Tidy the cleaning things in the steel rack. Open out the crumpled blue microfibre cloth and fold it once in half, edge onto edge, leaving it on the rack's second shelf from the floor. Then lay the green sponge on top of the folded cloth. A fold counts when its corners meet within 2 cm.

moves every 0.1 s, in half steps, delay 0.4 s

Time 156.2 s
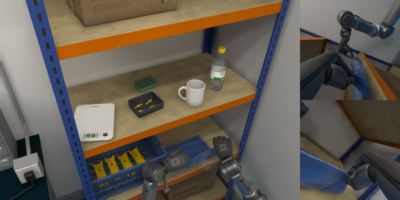C538 R582763488511581558492442581000t517545648i520562650m507554575r488551566l474550560e625804431 L535763462518577561413542474000t518455649i520438650m507447575r488449566l474450560e483795377

R484480547491502507500 L494468526473472475500
R481486550489502506500 L495470530474472473500
R478494556486504508500 L493474536476472474500
R474504561484504507500 L491478541478474472500
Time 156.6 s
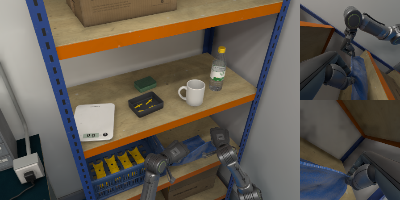C538 R579758496508585552495448585000t517545648i520562650m507554575r488551566l474550560e619797433 L534756465518585550425545451000t518455649i520438650m507447575r488449566l474450560e483785378

R470518566482504508500 L488482547480478473500
R469530565482504508500 L487488551489482474500
R469538563480504507500 L487492551496486477500
R469544559480504507500 L485498550505490482500
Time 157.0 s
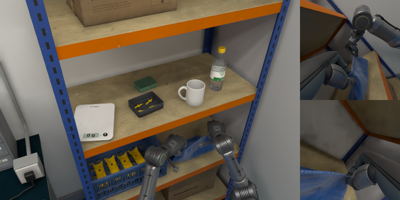C538 R575757505505589545499455590000t517545648i520562650m507554575r488551566l474550560e611792435 L533752471525588539442546433000t518455649i520438650m507447575r488449566l474450560e483775378

R471550553478504507500 L486500548509494487500
R475548544483504506500 L489502541512496492500
R481540531485504505500 L492504533510496495500
R488524519 L495502519508498497500
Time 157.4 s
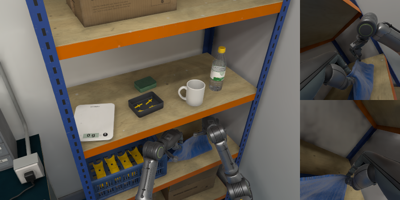C538 R570764516502595532503468595000t517545648i520562650m507554575r488551566l474550560e603788436 L532751480534587537455549425000t517455649i520438650m507447575r488449566l474450560e483769378

hold
hold
hold
hold
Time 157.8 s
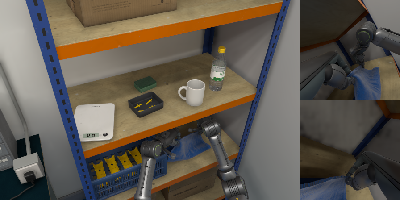C538 R566772522499598522506478597000t517545648i520562650m507554575r488551566l474550560e597786436 L530752487536583542459555427000t517455649i520438650m507447575r488449566l474450560e483767378

hold
Lt501487496i502513496
Lt501494497i501505498m500500502r500501502l501501502
Lt501509499i499485501m500502506r500501505l501502504
Lt500518500i498478500m500503510r500504508l501503508
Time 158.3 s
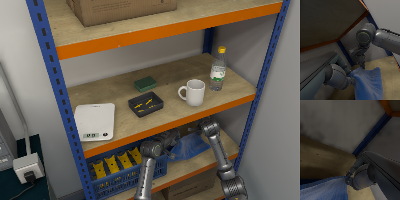C538 R566772523499597522506478597000t517545648i520562650m507554575r488551566l474550560e597786436 L530752487537583543459556428000t517455649i520438650m507447575r488449566l474450560e483768378

R499498497 Lt500520500i498478500m500501506r500502509l500502505
Lt500513500i499487499l500501503
Lm500500503l500500502
Lm500500503r500500502l501500502
Ll501500502
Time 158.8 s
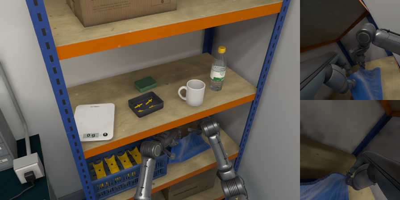C538 R566772523499597522506478597000t517545648i520562650m507554575r488551566l474550560e597786436 L530752487537583543459556428018t518470648i518419650m507449583r488452574l474454567e483768378

Lm500500503l501500502
Lm500499503
Lt500499500
Li500501500
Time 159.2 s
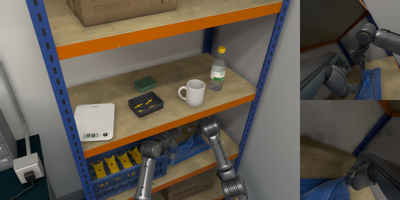C538 R566772523499597522506478597000t517545648i520562650m507554575r488551566l474550560e597786436 L530752487537583543459556428026t518475648i518414649m507449586r488452578l475454569e483768378

hold
hold
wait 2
L502488494
L503480493
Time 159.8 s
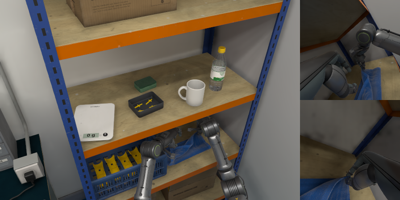C538 R565772523499597522506478597000t517545648i520562650m507554575r488551566l474550560e597786436 L530752487537583543459556428025t518474648i518414649m507448589r488452579l475454570e483768378

R500500500 L503468486
R500504500 L503464482
R499512502 L503460480
R497516501 L506462479
R497518501 L503466480
R500520500 L503474482
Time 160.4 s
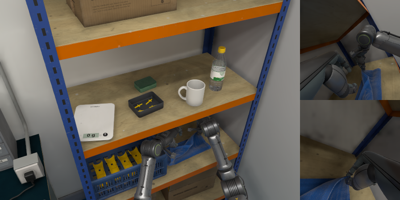C538 R566773523499597522506478597000t517545648i520562650m507554575r488551566l474550560e597787436 L531748486537583543459556428025t518474648i518414649m507448589r488452579l475454570e483766378

R500518500 L501480485
R500512500
R500504500 L500492494
hold
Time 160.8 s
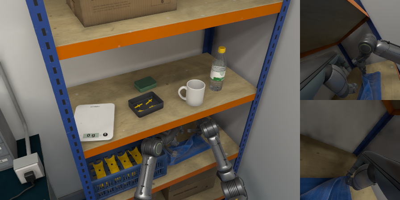C538 R565776523499597523506478597000t517545648i520562650m507554575r488551566l474550560e598789436 L532743483537583543459556428025t518474648i518414649m507448589r488452579l475454570e483764378

R501498498
hold
hold
hold
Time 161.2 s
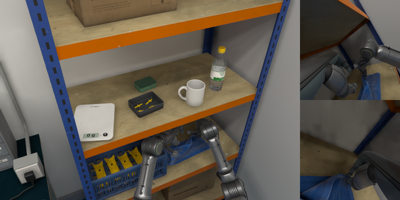C538 R565778524499597522506478597000t517545648i520562650m507554575r488551566l474550560e598791436 L532741482537583543459556428025t518474648i518414649m507448589r488452579l475454570e482763378

hold
L500498500
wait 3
R499502497498500499500i501488496 L501498475504498500500
R499508497t502505498i500497499m500499503r500499502l501499502 L503498452507498498500
R499512497496500500500t501490500i498517502m500499507r500498508l501498506 L505500431510498497500
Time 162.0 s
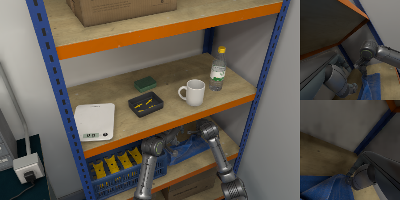C538 R566778524499597522506478597000t517545648i520562650m507554575r488551566l474550560e598791436 L532741482537583543459556428025t518474648i518414649m507448589r488452579l475454570e483763378

R501512498496500500500t501481499i498524500m500497510r500498507l500499507 L503500420510496495500
R501508498t501480499i498527500m500498509l501498508 L500500410512494496500
R501504498498502499500t500487500m500500503r500498504 L494500404512494496500
Ri500507498m500500503r500498504 L488500403513492499500
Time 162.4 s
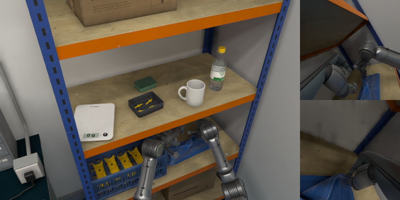C538 R566779523500598522506478597000t516543649i520561649m507553576r488550568l474549561e598791436 L532741478537581546460558429025t518474648i518414649m507448589r488452579l475454570e481772378

Ri500501499m500501502r500500502 L482502403511490498500
Rt501498500m500500503r500501502 L476502405511488500500
R498496499m500501502 L471502408510486502500
R498494499 L468502415509486504500
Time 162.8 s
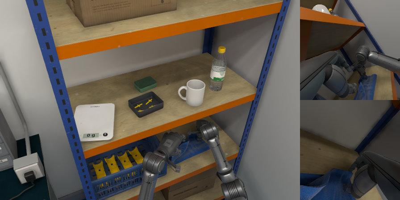C538 R566781523499598520507481598027t517525648i518588650m507551585r488547575l475546570e598791436 L532741463537576553464564432025t518474648i518414649m507448589r488452579l475454570e481789378

R499492497 L469502426507486503500
R498480499500498500500 L475500448506490502500
R496464500499496502500
R487442499496492505500 L496498488
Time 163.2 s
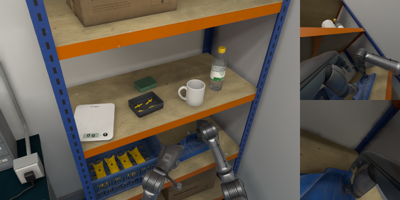C538 R566781523500598519507481598028t518524648i518588649m508552588r488548578l475546571e598791436 L528741447532572562470570435025t518474648i518414649m507448589r488452579l475454570e482800376

R477426493495488509500t500501500
R457430483491482512500 L499498497
R435444473492480514500
R420468463492476516500
